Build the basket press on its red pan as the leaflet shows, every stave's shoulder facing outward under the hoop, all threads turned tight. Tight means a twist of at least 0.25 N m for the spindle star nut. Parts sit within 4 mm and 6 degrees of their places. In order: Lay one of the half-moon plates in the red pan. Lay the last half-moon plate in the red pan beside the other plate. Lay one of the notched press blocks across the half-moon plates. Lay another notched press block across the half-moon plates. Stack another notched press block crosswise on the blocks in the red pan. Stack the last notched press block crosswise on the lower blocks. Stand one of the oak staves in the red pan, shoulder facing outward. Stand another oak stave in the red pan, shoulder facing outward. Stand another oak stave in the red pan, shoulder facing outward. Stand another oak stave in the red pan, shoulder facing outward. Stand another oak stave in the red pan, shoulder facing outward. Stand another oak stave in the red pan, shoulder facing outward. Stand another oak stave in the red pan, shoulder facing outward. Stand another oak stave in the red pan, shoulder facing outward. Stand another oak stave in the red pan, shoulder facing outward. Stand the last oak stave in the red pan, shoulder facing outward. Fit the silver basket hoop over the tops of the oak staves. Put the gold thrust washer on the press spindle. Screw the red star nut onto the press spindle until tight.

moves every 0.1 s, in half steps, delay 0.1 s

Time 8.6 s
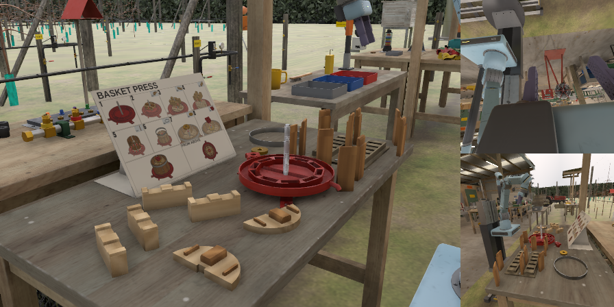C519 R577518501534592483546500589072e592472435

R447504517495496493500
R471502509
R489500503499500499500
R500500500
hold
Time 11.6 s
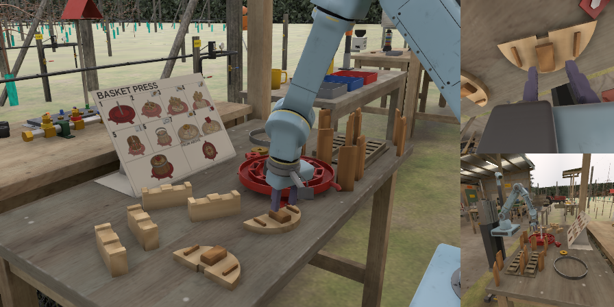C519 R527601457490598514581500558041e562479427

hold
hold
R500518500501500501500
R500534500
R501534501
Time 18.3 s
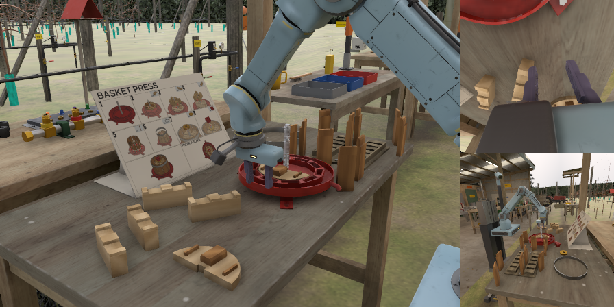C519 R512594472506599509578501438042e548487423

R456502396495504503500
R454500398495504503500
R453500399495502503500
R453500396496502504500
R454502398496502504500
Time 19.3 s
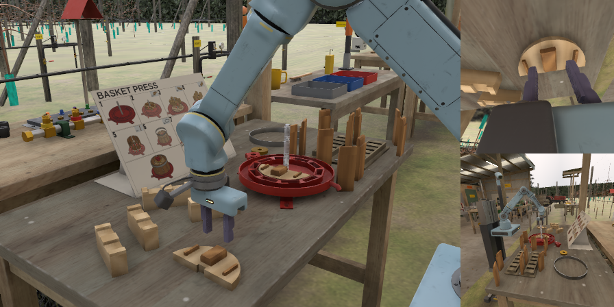C519 R491600427500600501575501434042e538487402

hold
R501500501
hold
R500500500
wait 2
R501518499
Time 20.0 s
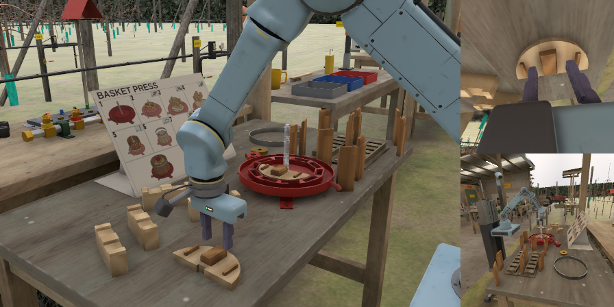C519 R491602427500600501575501434042e537488402

R504536496499500501500
R507536495
R505522497
R504512498
R501504499
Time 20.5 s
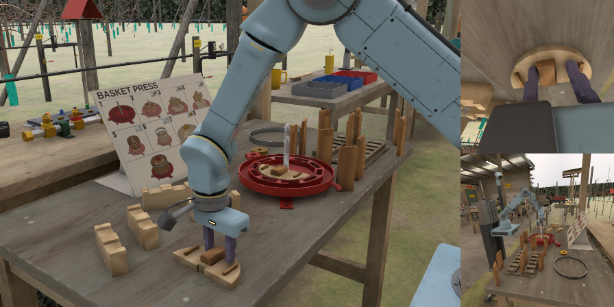C519 R492608426500600501575501434042e534491403

hold
R500500500500500500460
R500500500500500500460
R500500500500500500460
hold
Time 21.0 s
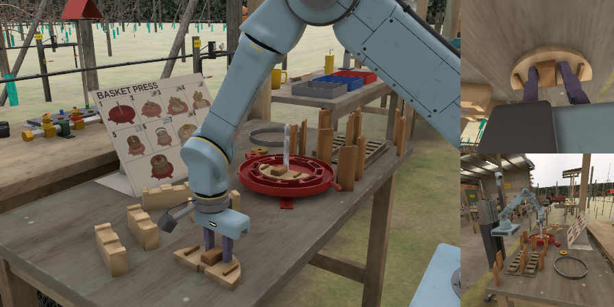C519 R493608426500600500575501434027e534491403

hold
hold
hold
hold
R500476500
R500448500
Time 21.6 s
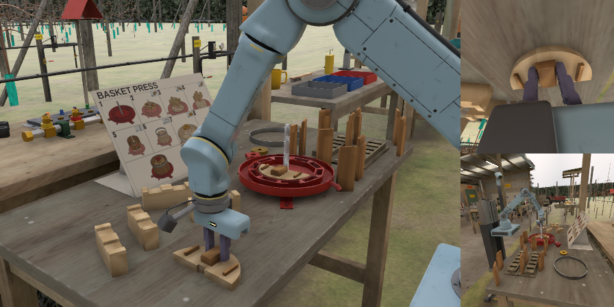C519 R492607426500600501575501434027e535490403

R500420500
R499404501
R500394500
R500392500
R499392499
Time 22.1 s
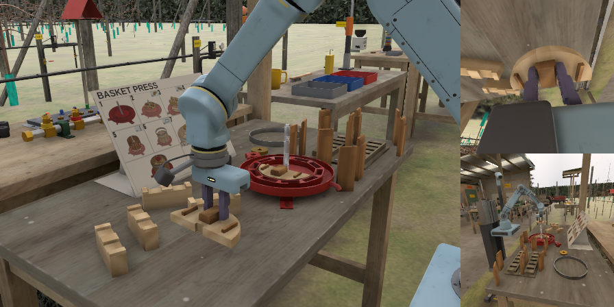C519 R492581426499600500575501434027e548477397

R502396504
R511406523
R521424548
R534456573499498499500
R545484591
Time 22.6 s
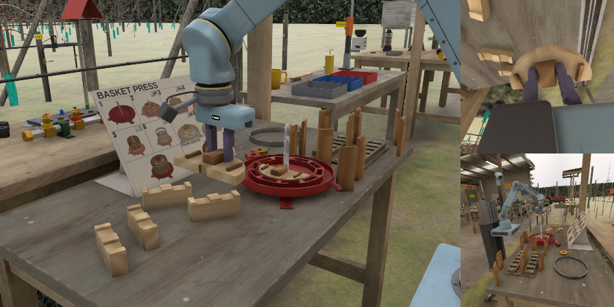C519 R497559435500600500576500435027e559470398

R548500599500498500500
R548502596
R547500598500498500500
R548498599500498500500
R550500598
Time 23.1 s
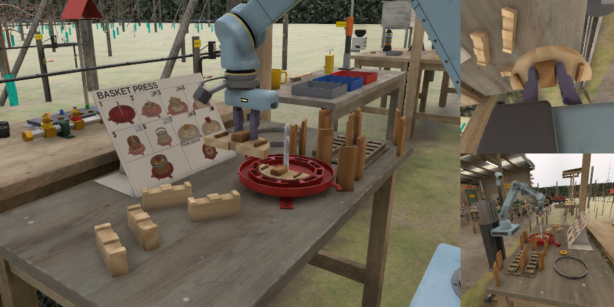C519 R510559461500600500577500436027e562472410

R550500598500498500500e512512553
R548500596e513516554
R548498599501498499500
R547498598
R548500596501498501500
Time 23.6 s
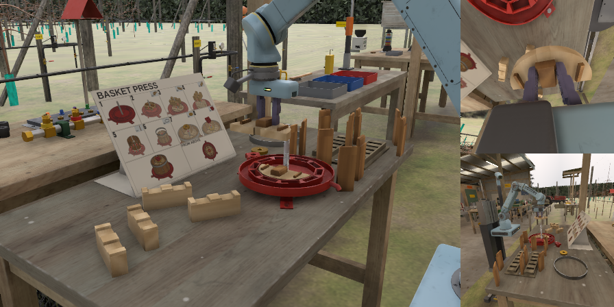C519 R524559487500600500578500437027e564476424

R550500598
R548500596500498500500
R547500595
R548500596500498500500
R548498596
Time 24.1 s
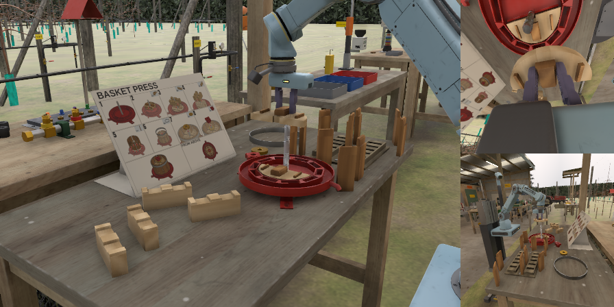C519 R537559514500600500579500439027e567486441

R547504595501498501500
R539532580
R529562558500498500500
R513586530
R505600510
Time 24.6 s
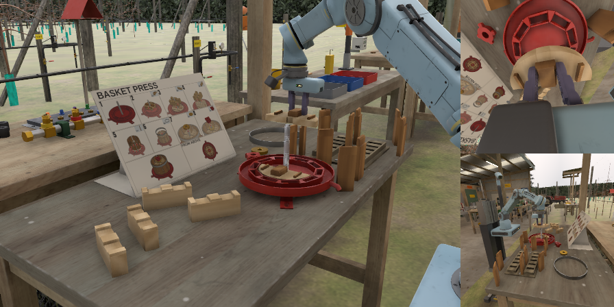C519 R546571532500600500580500440027e569499457

R501602499
R500596497
R500576497
R500548500
R500522500
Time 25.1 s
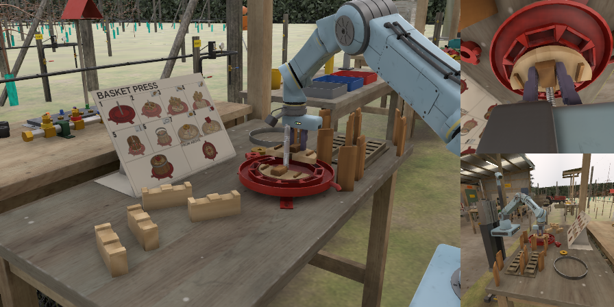C519 R546593532500600500580500440027e567507461

R500508500
hold
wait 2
R494508492
R489516485
R489522488
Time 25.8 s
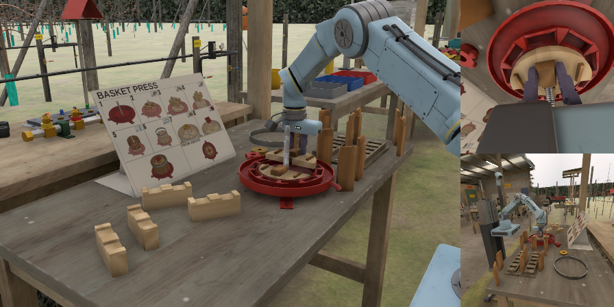C519 R546595531500600500580500440027e566508461

R496522496
R500524500
R500520500
R500510500
hold
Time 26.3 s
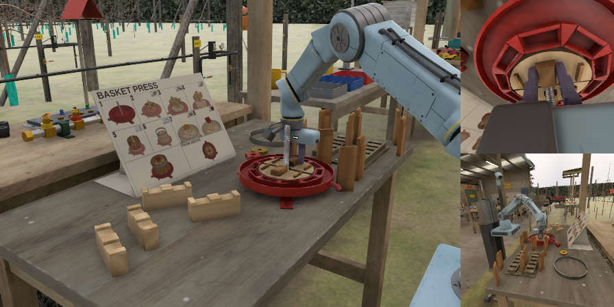C519 R545601530500600500580500440027e565510462

hold
R500502500500500500510
hold
R500502500500500500507
hold
hold
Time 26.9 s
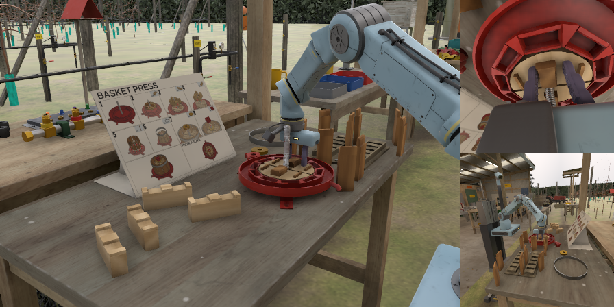C519 R545601530500600500580500440034e565510462

hold
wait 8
R499482501
R497460503
R496432502
R497410500
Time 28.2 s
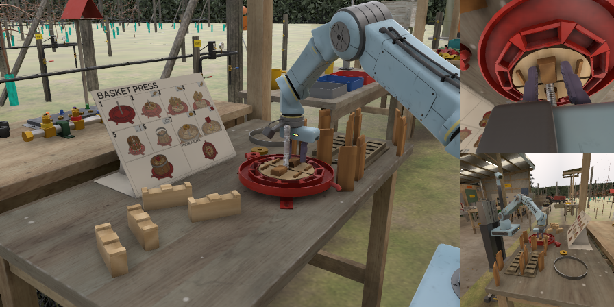C519 R544595531500600500580501440034e566507460

R500396500
R496396499500502500500
R474410487499506501500
R448428475497512503500
R424462462495520503500
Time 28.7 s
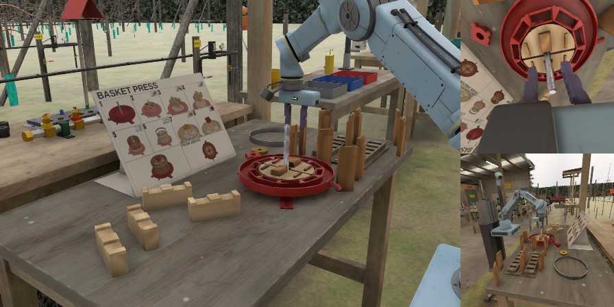C519 R540570529499600500578501438034e566498453

R408488456493524505510
R399502451493524505500
R399502451495524506500
R399500451496524507500
R399502451495526509500
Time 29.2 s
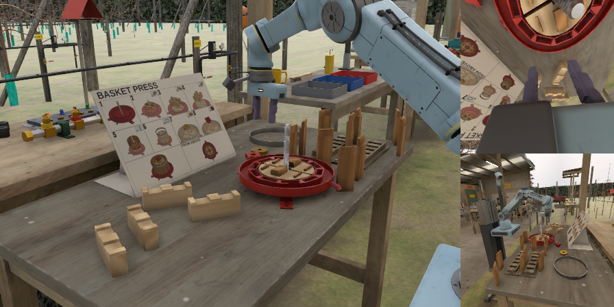C519 R515566517494600496563501422044e554500447

R399502451493526507500e462518482
R401500452495524506500e462520482
R399500451496524507500e459524480
R399502451498524509500
R404510455498524509500
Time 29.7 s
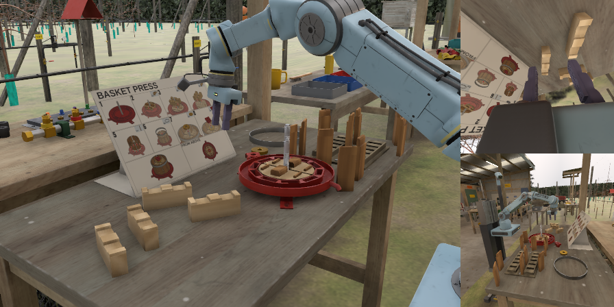C519 R488566503486599494542500409044e543507441

R413526460498522509500
R442560472498514506500
R475590489
R496604499
R500598500500500500500
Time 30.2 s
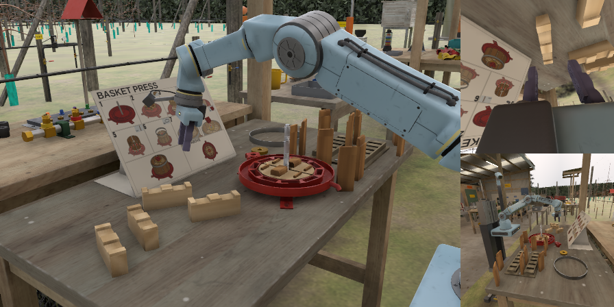C519 R472581496481598494530500405044e535516440

R500576500
R500552500
R503526500
hold
R500498500
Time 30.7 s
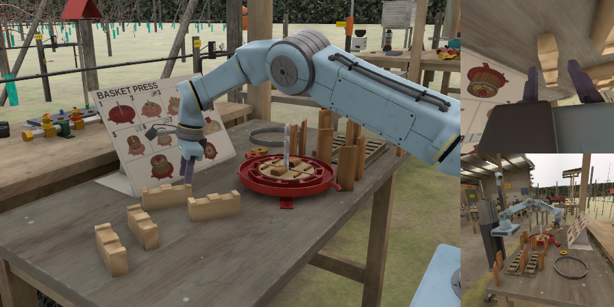C519 R472597496481598494530500405044e533521441

hold
hold
hold
R500516497501502501500
R500532494501504501500
R500540494
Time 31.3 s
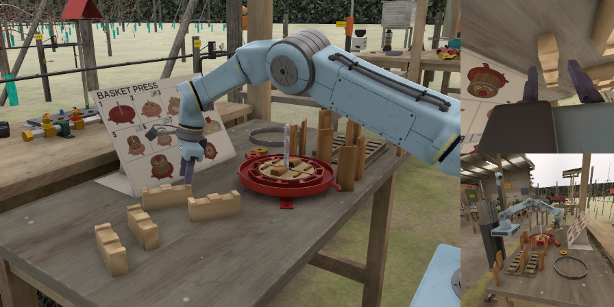C519 R472599496480598495529501404044e532521441

R501538499
R503530497
R501520496
R501508496
hold
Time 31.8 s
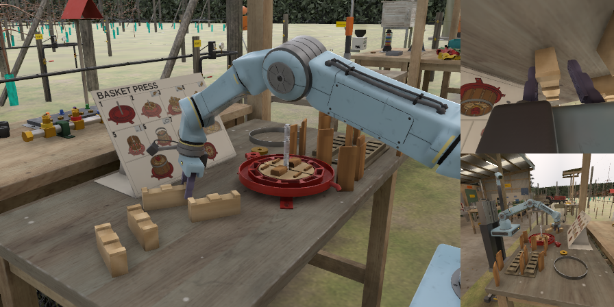C519 R472607494480598495528501404044e531524441

hold
R500500500500500500460
R500500500500500500460
R500500500500500500460
R500500500500500500464
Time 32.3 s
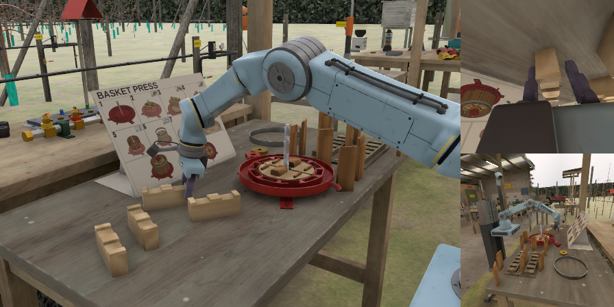C519 R472607494480598495528501404030e532524441

hold
hold
hold
hold
R499476501
R499450501
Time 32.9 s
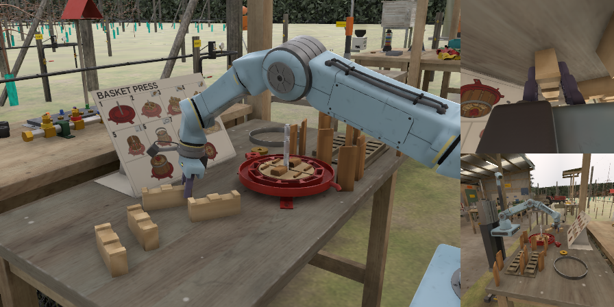C519 R472606494480598495529501404030e532523441

R500422500
R500406500
R500394500
R500392500
R504394504
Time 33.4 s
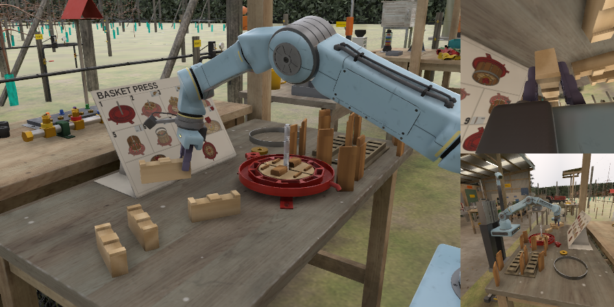C519 R472580495480598495529501404030e535512437

R518404510499496501500
R545432527499486501500
R572468545499480499500
R587490556499476499500
R591498557500474500500
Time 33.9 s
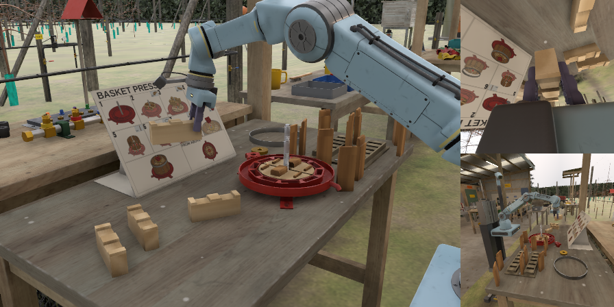C519 R484565502481598492539501408030e544505442

R591500554500474500500
R591500554500476500500
R591498557500476500500
R591500554499474499500
R591502557499474499500
